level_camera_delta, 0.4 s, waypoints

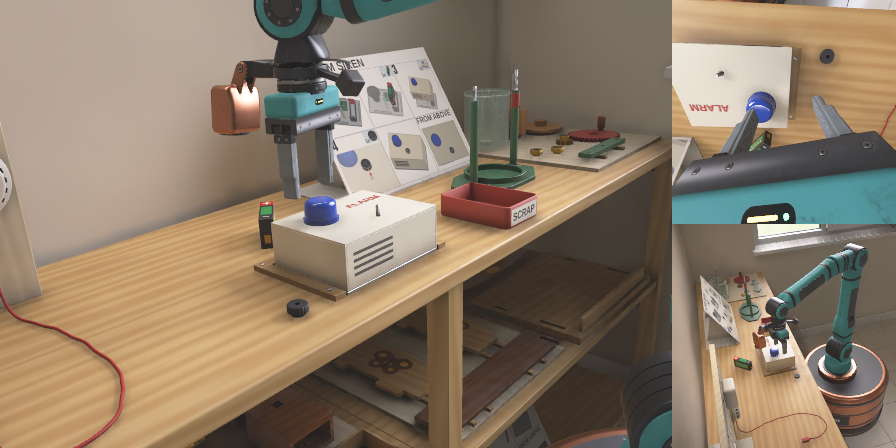R -50 213 795, 0 100 -1, -49 -1 -87, 75. Camera 358, -2 33 94, 100 6 0

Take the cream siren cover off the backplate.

R510493545501574499500
